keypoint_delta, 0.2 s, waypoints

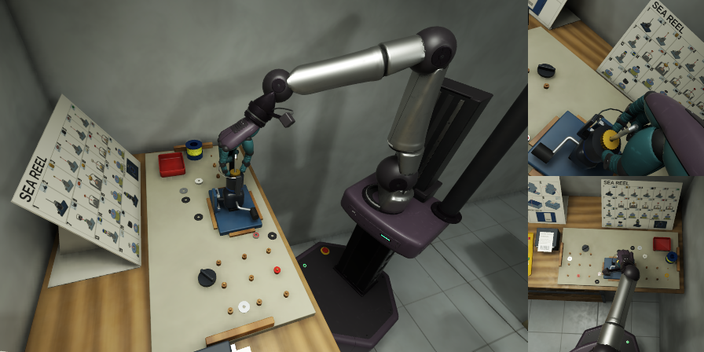R -34 457 562, 2 100 -6, -90 -1 -44, 15, tips 15 26 124, 15 68 125, 6 43 70, -9 40 61, -22 40 56. Base. Camera 1484, 6 64 77, 100 -9 0

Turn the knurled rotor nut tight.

R492498497488500515528500489t501503499i501496499m500500503r499500504l501499503 B500500500
